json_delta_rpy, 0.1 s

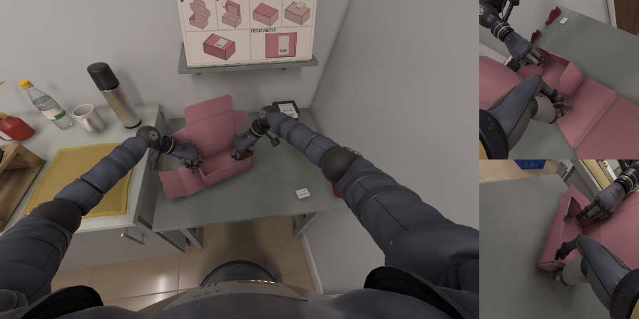R 591 -52 39, 7 -6 -100, -29 96 -8, 25, tips 14 27 125, 23 60 124, 6 73 124, -9 42 51, -22 41 53. L 546 170 45, 5 0 -100, -10 100 -1, 0, tips 12 -35 124, 23 -47 125, 6 -51 124, -10 -42 58, -22 -41 53. Base. Head -3 54. Camera 114 -2 672, 59 -3 -81, -5 -100 0

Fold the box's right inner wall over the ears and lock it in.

{"right": {"position": {"x": 0.8, "y": 0.2, "z": 3.2}, "rotation": {"roll": 0.2, "pitch": 0.1, "yaw": 0.0}, "grip": 0.10, "thumb": {"thumb_x": 0.2, "thumb_y": 6.6, "thumb_z": -2.0}, "index": {"index_x": -0.2, "index_y": -3.9, "index_z": -1.0}, "middle": {"middle_x": 0.0, "middle_y": -2.8, "middle_z": -1.0}, "little": {"little_x": 0.3, "little_y": -1.0, "little_z": 0.9}}}
